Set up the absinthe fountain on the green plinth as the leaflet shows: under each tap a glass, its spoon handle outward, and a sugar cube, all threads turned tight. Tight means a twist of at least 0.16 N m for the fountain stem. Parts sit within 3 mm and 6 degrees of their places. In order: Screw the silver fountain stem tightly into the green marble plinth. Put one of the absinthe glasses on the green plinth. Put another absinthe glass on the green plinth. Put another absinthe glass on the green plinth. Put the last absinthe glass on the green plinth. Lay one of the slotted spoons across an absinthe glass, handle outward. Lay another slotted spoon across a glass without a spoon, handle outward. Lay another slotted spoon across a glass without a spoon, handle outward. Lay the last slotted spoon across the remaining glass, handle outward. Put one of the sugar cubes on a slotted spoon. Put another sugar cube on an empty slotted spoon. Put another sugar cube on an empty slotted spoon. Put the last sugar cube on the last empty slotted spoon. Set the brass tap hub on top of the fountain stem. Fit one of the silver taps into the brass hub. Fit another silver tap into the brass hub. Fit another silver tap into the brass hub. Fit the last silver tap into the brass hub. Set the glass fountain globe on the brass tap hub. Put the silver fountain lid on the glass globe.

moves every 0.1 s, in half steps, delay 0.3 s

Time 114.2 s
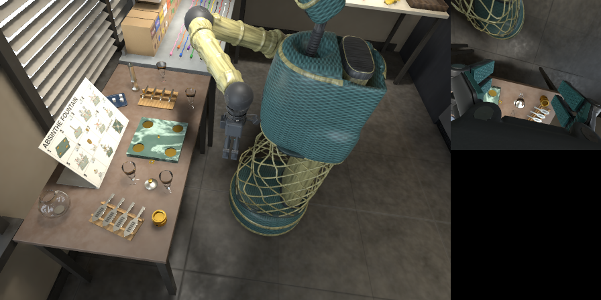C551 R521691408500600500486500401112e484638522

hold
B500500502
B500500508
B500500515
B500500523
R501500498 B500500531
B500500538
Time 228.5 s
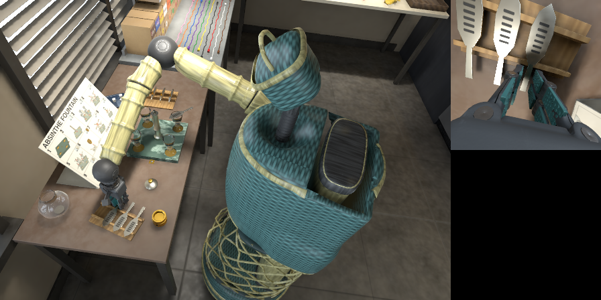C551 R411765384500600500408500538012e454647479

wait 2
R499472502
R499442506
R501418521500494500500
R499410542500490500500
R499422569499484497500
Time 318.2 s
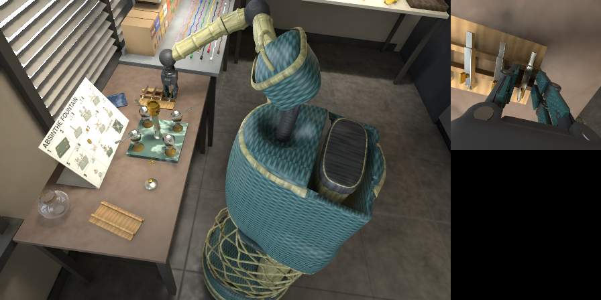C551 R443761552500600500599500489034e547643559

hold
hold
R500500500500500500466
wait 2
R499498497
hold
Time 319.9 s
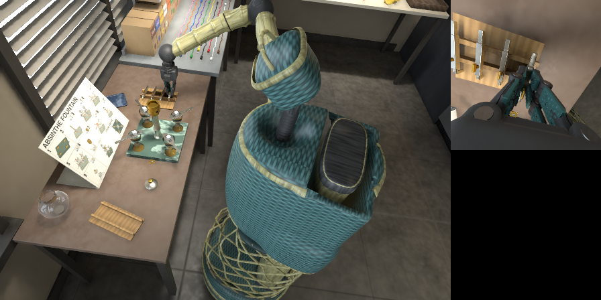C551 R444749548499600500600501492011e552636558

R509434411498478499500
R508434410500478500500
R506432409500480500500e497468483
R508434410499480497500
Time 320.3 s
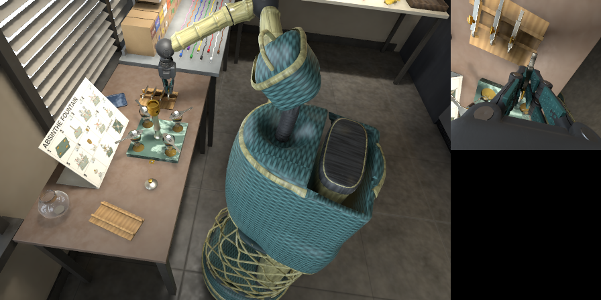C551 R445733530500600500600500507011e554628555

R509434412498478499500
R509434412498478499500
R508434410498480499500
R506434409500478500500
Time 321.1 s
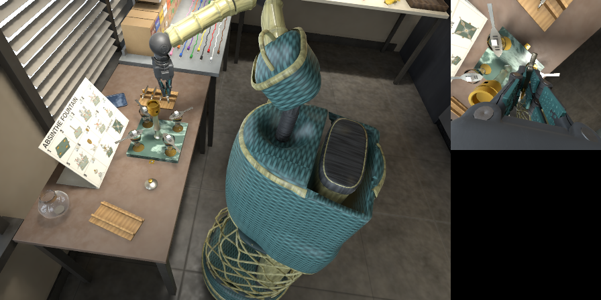C551 R448705492499600501593500538011e550611544

R508444410498478499500
R507472407498478499500
R507510411498480499500
R503558441498486499500
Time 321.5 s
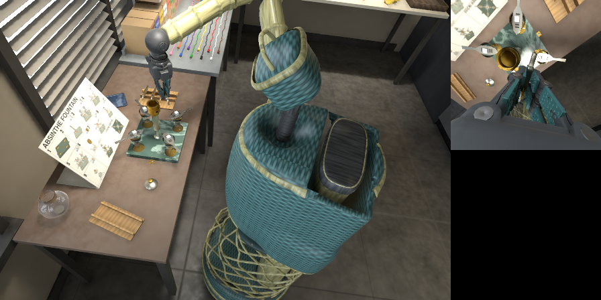C551 R450691473500600500585500552011e546603537

R500590473
R501596494497498501500e459528506
R501582498e465528507
R501558498e475520505
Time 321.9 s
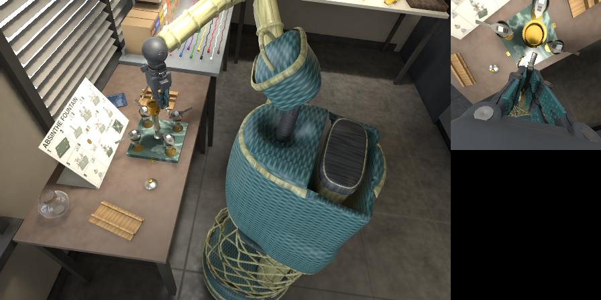C551 R451696458500600500578500562011e536602533

R499536497e484510501
R500516500e491506500
Re498502499
hold
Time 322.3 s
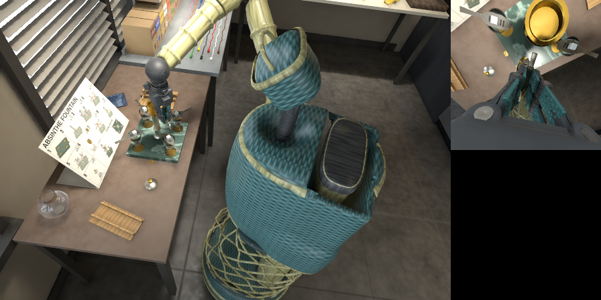C551 R451712457500600499578500562011e530606534

hold
hold
hold
hold
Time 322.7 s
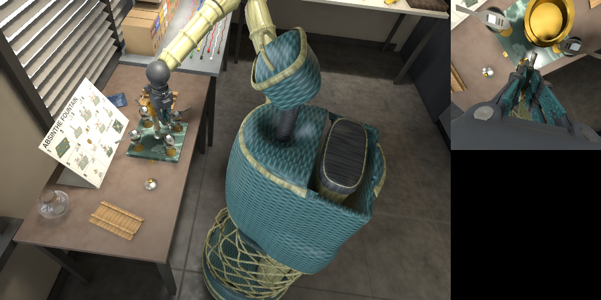C551 R451713457500600499578501562011e530606534

R500500500
R497500501503500499500
R496500504
R493500505
R494500508
R494498508
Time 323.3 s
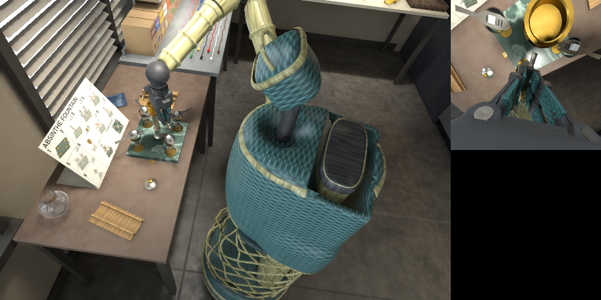C551 R450714458500600500578500562011e529606533

R492498507
R492500507
R494500508
R494498508
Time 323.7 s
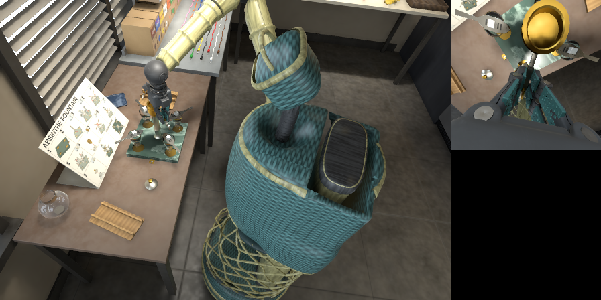C551 R449713460500600500578500562011e530606534

R495498506
R495498506
R494498508
R494498508
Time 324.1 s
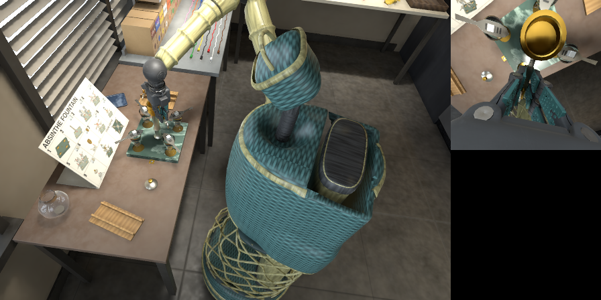C551 R448714461500600500578500562011e530607534

R495500506
R496498503
hold
hold
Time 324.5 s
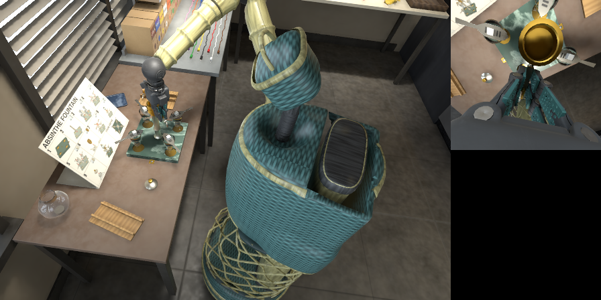C551 R446714463500600500578500562011e530608535

hold
R501500498500500500523
hold
hold
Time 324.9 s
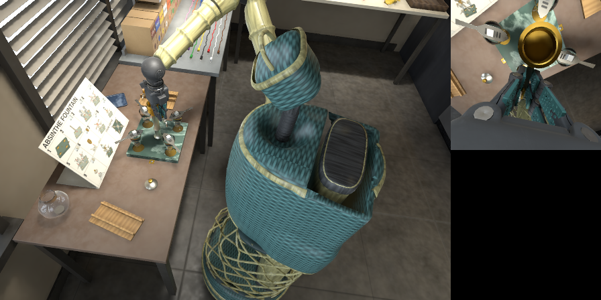C551 R446714463500600500578500562011e530608535

hold
hold
hold
R500472500
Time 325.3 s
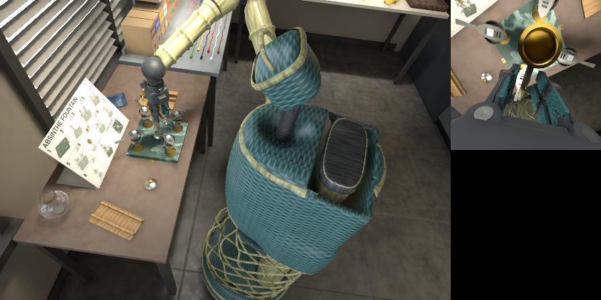C551 R446714463500600500578500562034e530608535

R500444500
R501416498e534482499
R500402500e538480499
R495400520500506500500e542480501
R493416541500510500500
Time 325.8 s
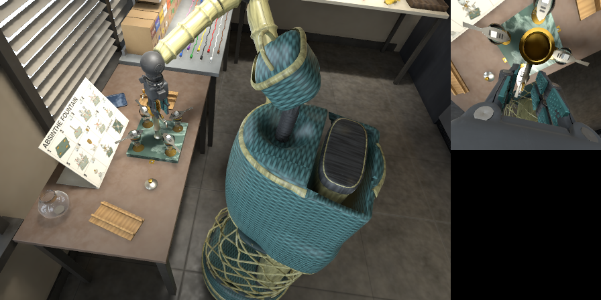C551 R446703463500600500578500562034e534605535

R488466568500518500500
R484518588500522500500
R482552594501524498500
R482564589501524498500
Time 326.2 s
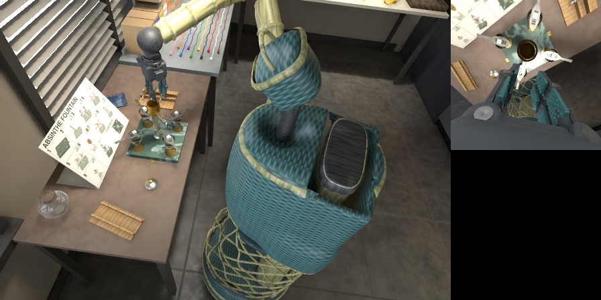C551 R445686472499600500583500556034e543603536

R483566586500522500500
R484566584502522501500
R484568588502522501500
R483568586502522501500e501540525
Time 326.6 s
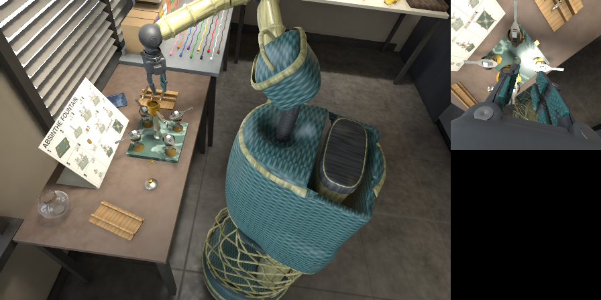C551 R441699491501600499591500541034e546610543

R483566586502522501500
R483566586502522501500
R484566584502522501500
R483566586502522501500
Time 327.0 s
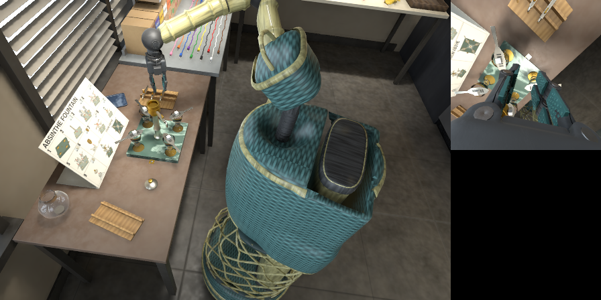C551 R438713511500600499597500525034e546619548

R483566586500522500500
R483566586502522501500
R483566586502522501500
R485564582502522501500
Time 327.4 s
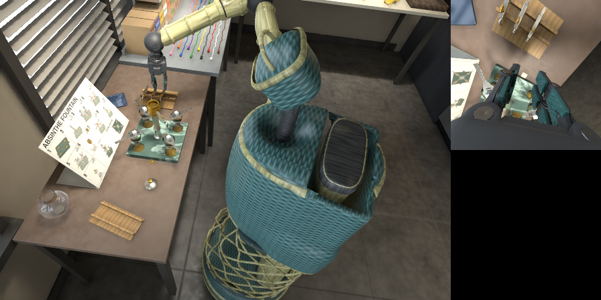C551 R435728529501600499600499509034e545626552

R487558570502520501500
R490554555502514501500
R494542530502508501500
R497530510
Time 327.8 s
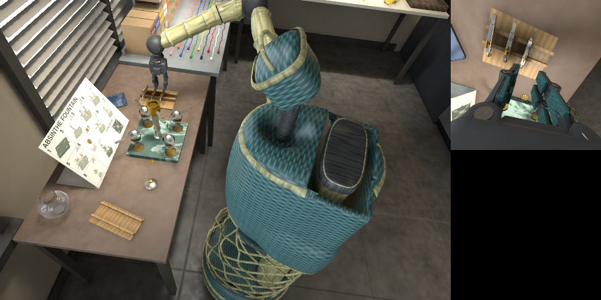C551 R432741547501600499600499493034e541634554

R498514499
hold
hold
hold
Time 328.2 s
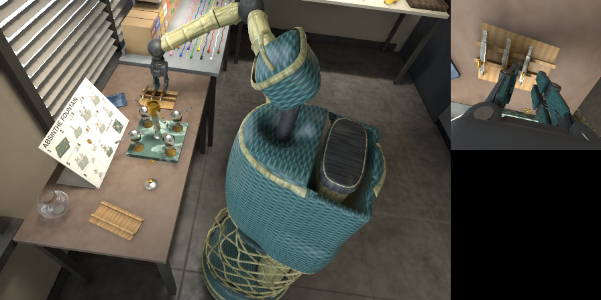C551 R431749551501600500599499489034e539637555

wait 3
R498516504
R497536510
R496548512500502500500
R497546510
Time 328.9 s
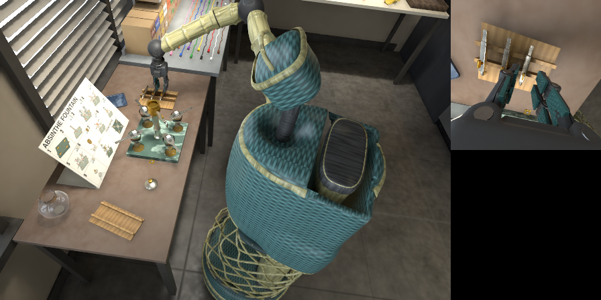C551 R431749551500600500599500489034e538637555

R500536504
R500522500
hold
R501502498
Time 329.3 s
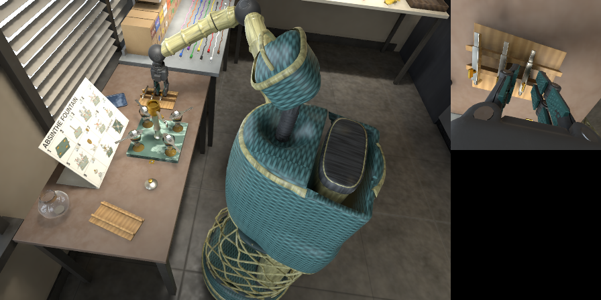C551 R430759554500600500599500488034e535642556

hold
hold
hold
hold
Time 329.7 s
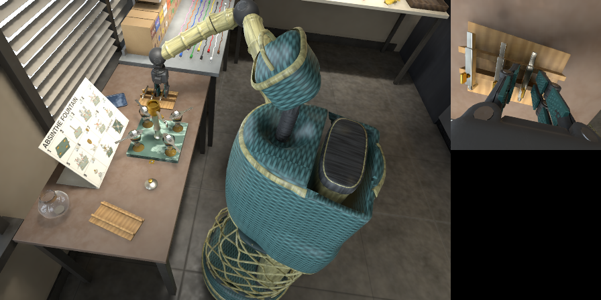C551 R431761554500600500599500488034e534642556

hold
R498498499500500500466
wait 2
R501500498
hold
